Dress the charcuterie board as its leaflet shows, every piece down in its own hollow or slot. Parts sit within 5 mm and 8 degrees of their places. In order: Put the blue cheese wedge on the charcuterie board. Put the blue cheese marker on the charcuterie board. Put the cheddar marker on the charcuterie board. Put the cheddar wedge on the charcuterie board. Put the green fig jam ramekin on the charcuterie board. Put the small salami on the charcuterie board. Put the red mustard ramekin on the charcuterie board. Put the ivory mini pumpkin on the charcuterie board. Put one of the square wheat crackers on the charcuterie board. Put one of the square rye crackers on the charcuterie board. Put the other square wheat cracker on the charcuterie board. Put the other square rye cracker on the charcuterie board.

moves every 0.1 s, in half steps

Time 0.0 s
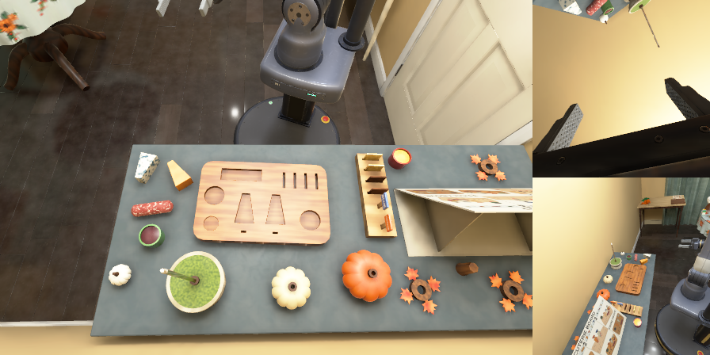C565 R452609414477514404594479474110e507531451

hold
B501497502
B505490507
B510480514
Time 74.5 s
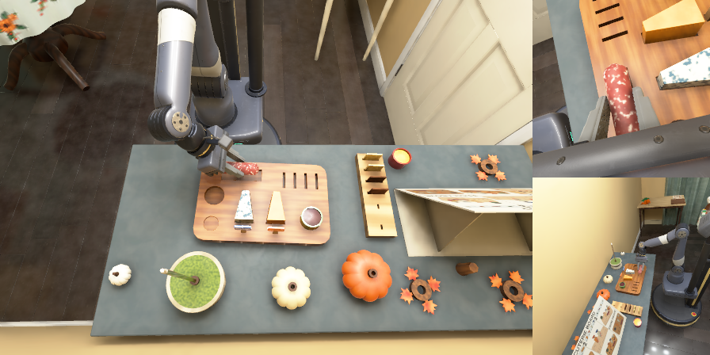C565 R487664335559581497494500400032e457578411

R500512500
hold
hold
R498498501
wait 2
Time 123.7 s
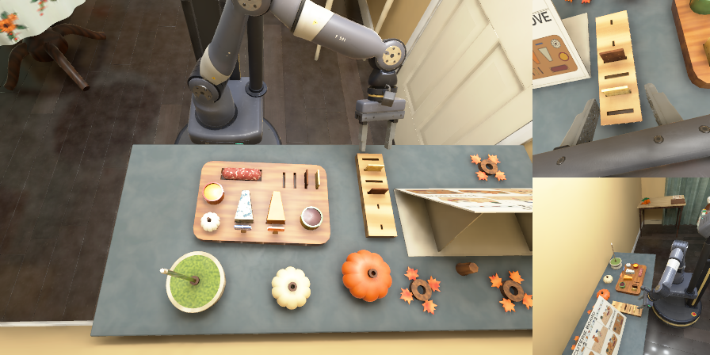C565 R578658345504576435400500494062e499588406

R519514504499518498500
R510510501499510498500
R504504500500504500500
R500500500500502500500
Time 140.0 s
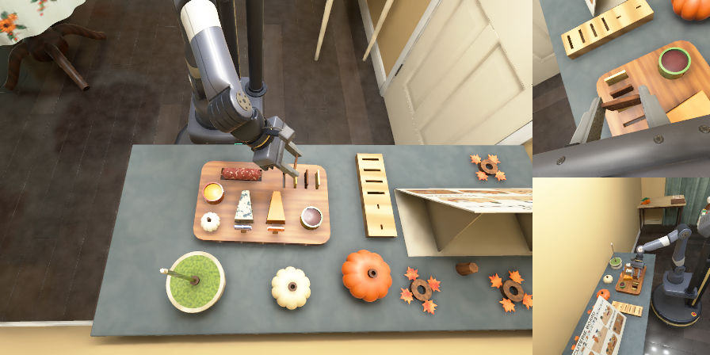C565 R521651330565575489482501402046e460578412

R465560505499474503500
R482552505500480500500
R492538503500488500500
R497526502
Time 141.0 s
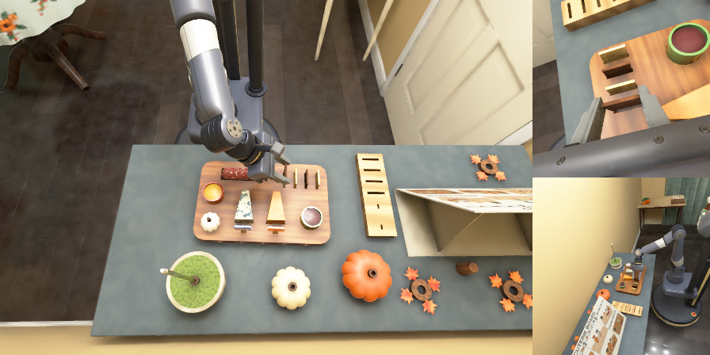C565 R518662331566575497495501400046e461579404

R498506501
R498508501497502499500
R498510501
R498510501
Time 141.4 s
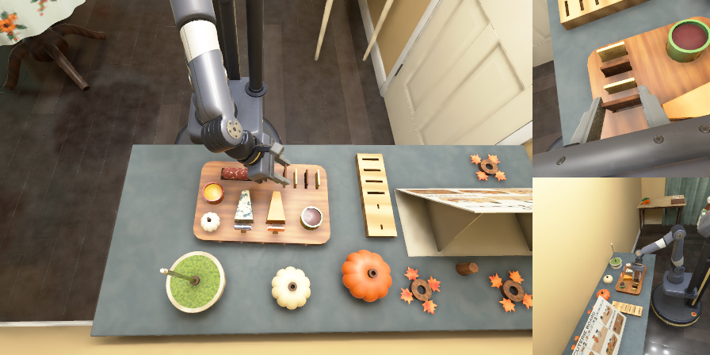C565 R518664331566575496494500400046e461579404

R498510501
R498508501
R499508498
R499512498
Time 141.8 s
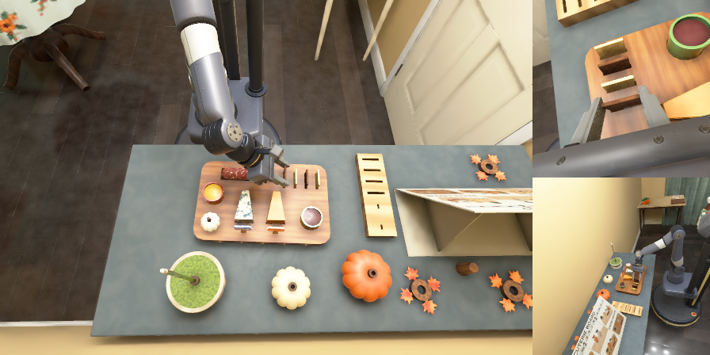C565 R518667331566575496494500400046e462579403

R498516501
R499518503
R498516501
R498510501
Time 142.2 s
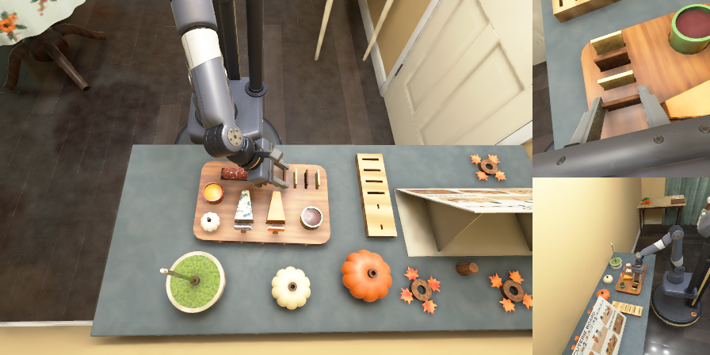C565 R518670331566575496494500400046e462580401

hold
hold
hold
R500498500500500500511
hold
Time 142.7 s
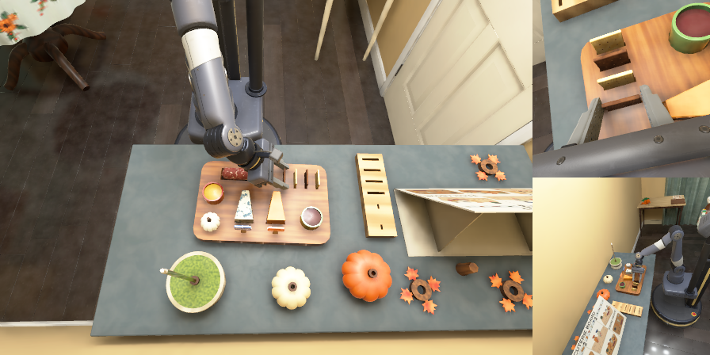C565 R518670331566575496494500400054e462580401

hold
hold
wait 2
R498480501
R497456502500502500500
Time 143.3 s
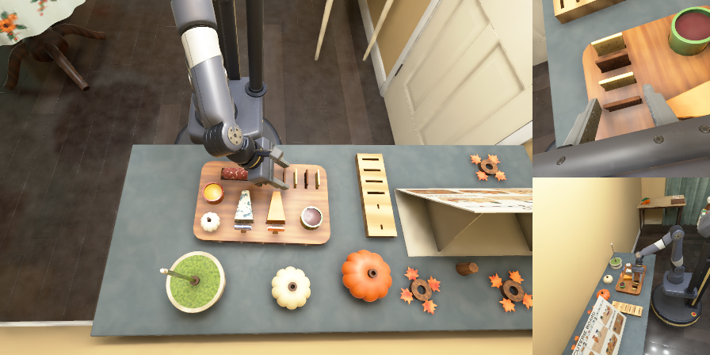C565 R518667331566575496494500400057e462579402

R492430510500510500500
R485416521502520499500
R473412539500524500500
R463422550500524500500
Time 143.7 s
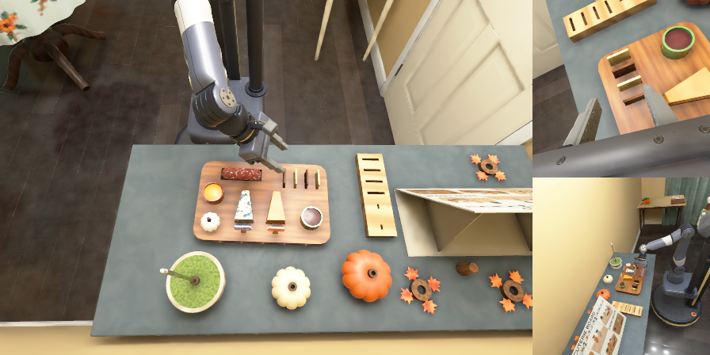C565 R513650337564575486480500402057e458578418

R463436550500518500500
R469452544502512499500
R477468534502508499500
R483480525500504500500
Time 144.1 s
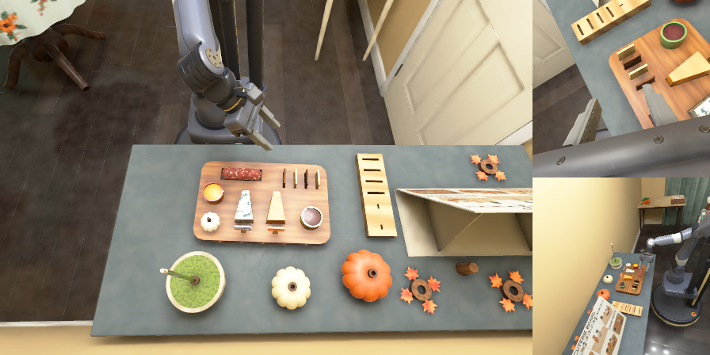C565 R507641346563575481471500404057e454580436

R491490513500502500500
R497496502
hold
hold
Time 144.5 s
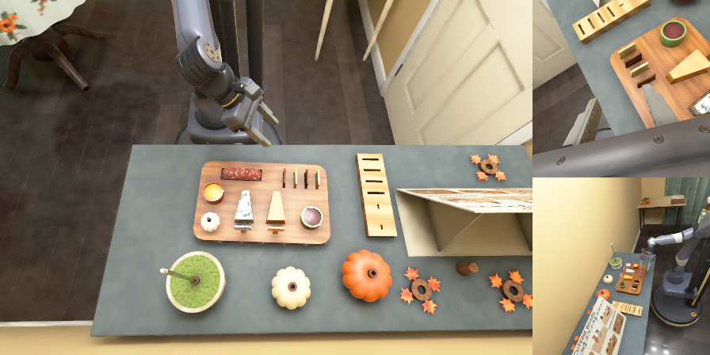C565 R507640347563575480470500405057e454580439

hold
hold
hold
hold
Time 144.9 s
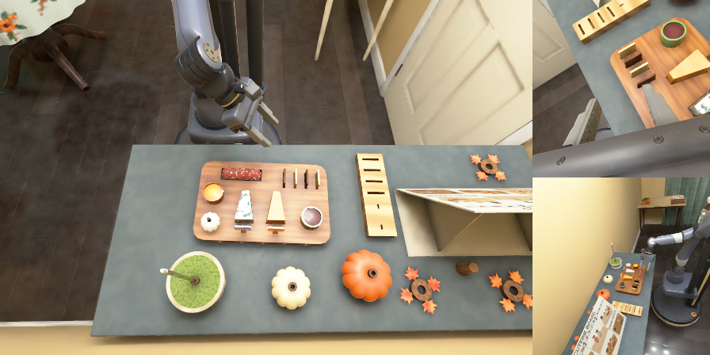C565 R507640347563575481470500405057e454580439

hold
hold
hold
hold
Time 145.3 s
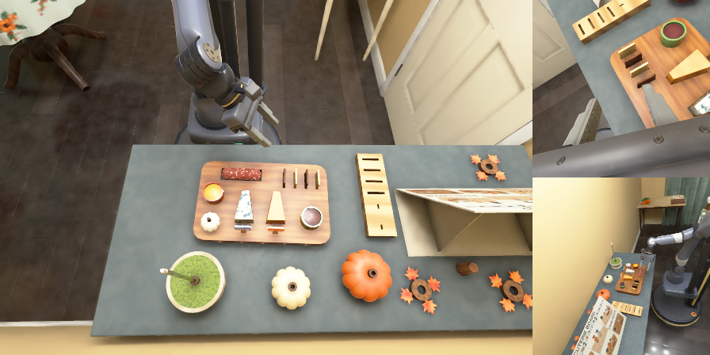C565 R507640347563575481470500405057e454580439

done
